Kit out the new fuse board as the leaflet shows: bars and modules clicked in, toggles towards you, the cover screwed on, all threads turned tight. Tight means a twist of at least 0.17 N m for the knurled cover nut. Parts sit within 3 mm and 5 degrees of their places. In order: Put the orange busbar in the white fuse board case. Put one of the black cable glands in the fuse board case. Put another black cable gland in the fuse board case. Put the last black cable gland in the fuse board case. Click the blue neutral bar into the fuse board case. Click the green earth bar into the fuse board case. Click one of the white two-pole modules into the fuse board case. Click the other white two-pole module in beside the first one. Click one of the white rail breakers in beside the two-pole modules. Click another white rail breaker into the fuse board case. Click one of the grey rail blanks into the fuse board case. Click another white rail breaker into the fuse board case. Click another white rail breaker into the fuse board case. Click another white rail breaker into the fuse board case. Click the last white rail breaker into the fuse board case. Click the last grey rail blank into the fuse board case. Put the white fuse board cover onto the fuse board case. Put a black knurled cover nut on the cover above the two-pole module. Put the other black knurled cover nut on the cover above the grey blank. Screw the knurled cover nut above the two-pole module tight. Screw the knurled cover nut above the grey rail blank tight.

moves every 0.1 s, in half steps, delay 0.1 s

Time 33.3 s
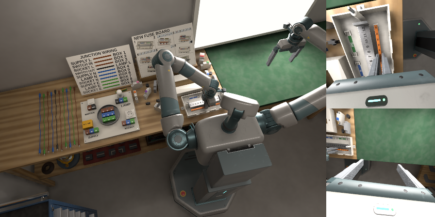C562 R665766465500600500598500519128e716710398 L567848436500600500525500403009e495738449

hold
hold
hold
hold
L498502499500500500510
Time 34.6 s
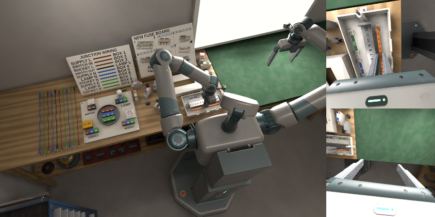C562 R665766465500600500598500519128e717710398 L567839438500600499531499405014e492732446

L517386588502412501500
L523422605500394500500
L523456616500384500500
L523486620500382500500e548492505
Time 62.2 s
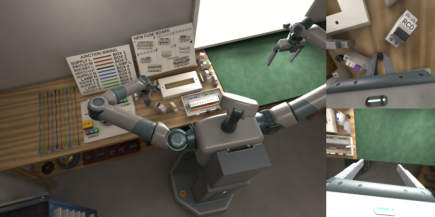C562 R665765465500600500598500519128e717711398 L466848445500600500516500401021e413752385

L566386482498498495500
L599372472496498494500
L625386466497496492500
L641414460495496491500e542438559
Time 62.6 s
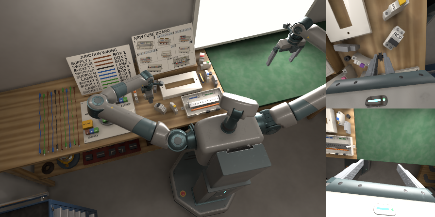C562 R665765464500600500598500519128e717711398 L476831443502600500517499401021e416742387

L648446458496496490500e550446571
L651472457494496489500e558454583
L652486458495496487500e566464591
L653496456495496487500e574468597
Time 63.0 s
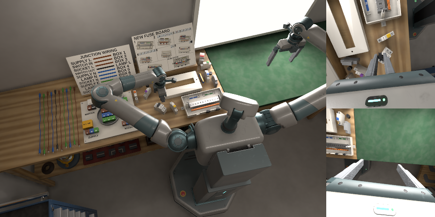C562 R665766465500600500598500519128e717711398 L499822437507600498519496402021e424734399

L652498458497494488500
L652500458497494488500
L652508458497494488500
L653522456495496487500e613492608
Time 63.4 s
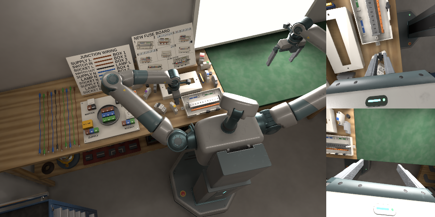C562 R665766465500600500598500519128e717711398 L522822431512599496522494403021e438729414

L648548458494496489500e618516615
L638578461496496490500e622542617
L614592466496496490500e607562602
L580584475
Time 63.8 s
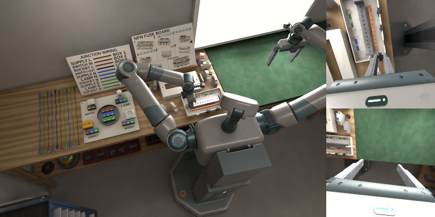C562 R666766465500600500598500519128e717711398 L545829425517598494524490403021e457733432

L548560483
L524534490
hold
hold
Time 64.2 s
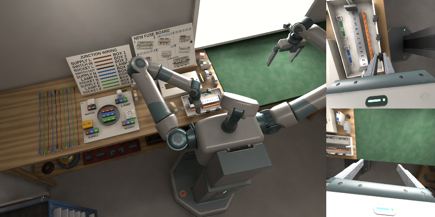C562 R665766465500600500598500519128e717710398 L553839423520598493524488404021e463739438

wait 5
L497500497
hold
hold
L496498498
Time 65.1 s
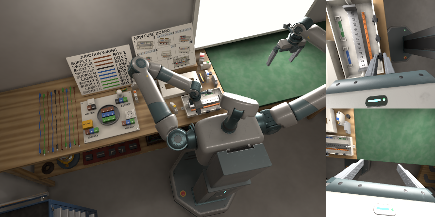C562 R665766465500600500598500519128e717711398 L553839423520598493524488404021e463739438

hold
hold
hold
L499506497
L501512498500502500500
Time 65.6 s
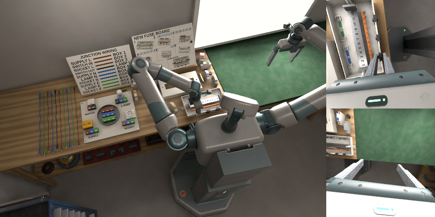C562 R665766465500600500598500519128e717711398 L553839423520598493524488404021e463739438

L500514496
L500510496
L501506492
L502502490
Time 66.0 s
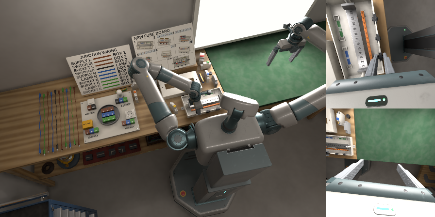C562 R665766465500600500598500519128e717711398 L553841423520598493523488403021e463741439

L500502489501500498500
L499502491504500500500
L495502491510498502500
L492502492515498506500
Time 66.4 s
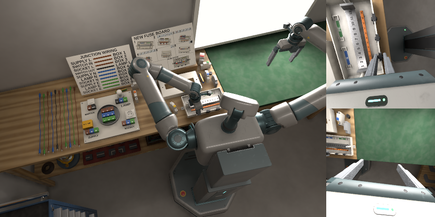C562 R665766465500600500598500519128e717711398 L553842422520598495523490403021e464741439

L493502495513498514500e547480518
L495504496509500521500e575470523
L496504500502500525500
L497504503499500523500
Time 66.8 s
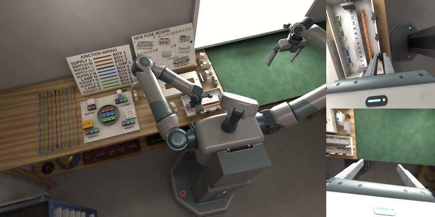C562 R666766465500600500598500519128e717711398 L553842422513599502524498403021e473737442

L497506501498500521500
L500512500497500516500
L500520500
L499522497
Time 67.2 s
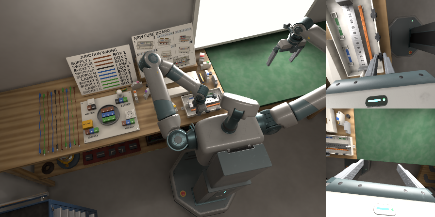C562 R665766465500600500598500519128e716710398 L553843422502600500524500403021e481735444

L499518497
L497514497
L499510497
hold
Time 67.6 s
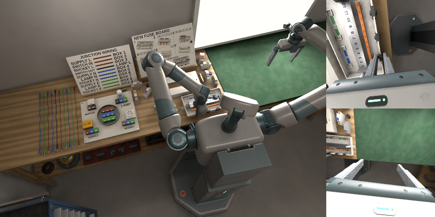C562 R665765465500600500598500519128e717710398 L553846422501600500524500403021e482738445

hold
hold
L499500497500500500510
hold
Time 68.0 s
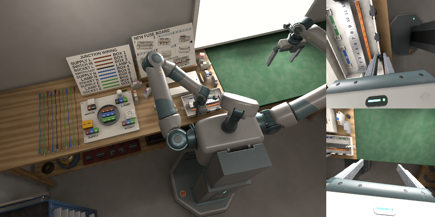C562 R665766465500600500598500519128e717711398 L553846422501600500524500403027e482738446

hold
L498494499
L500478500
L501454509
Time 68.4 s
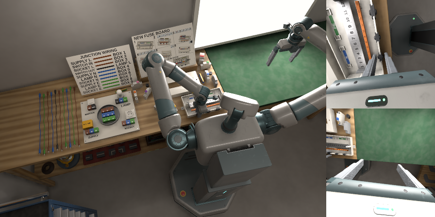C562 R665766465500600500598500519128e717711398 L553846422500600500524500403031e482737445

L504416536
L511386572e471420460
L519384610500498500500e476430464
L522402638e488456477
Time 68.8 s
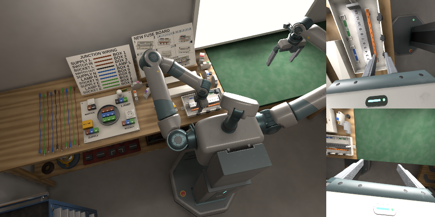C562 R665765465500600500598500519128e717710398 L554832431500600500525500403031e478727440

L523436655
L526464665
L525484667
L524496669
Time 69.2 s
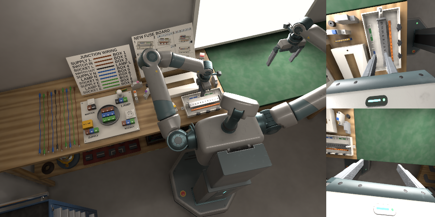C562 R665766465500600500598500519128e717710398 L558824456500600499525499403031e480727441

L524504669e555546534
L524516669504498502500
L523546662
L521576650
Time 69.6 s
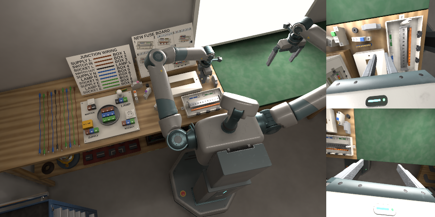C562 R665766465500600500598500519128e717710398 L562825482500600499526499403031e489735447

L516588615
L510582578
L504556541
hold
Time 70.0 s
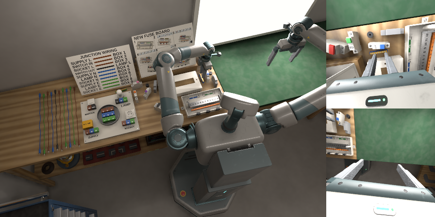C562 R665766465500600500598500519128e717710398 L565838498500600499526499403031e497747451

hold
hold
hold
hold
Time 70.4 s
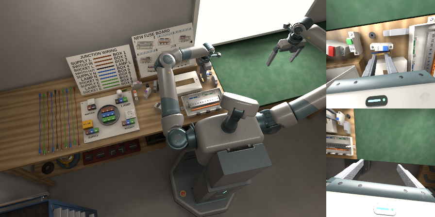C562 R665766465500600500598500519128e717710398 L565839499500600500526500403031e498748451

L499500497501500498540
L499498497501500498540
L499498497500500500540
L499498497500500500530
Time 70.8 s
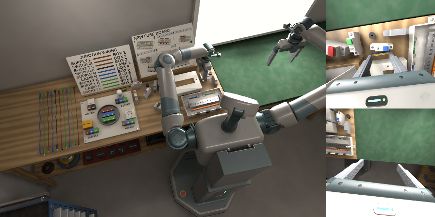C562 R665766465500600500598500519128e717710398 L565839498500600500526500403073e497748451

hold
hold
L499500497
L499516497
L499532497
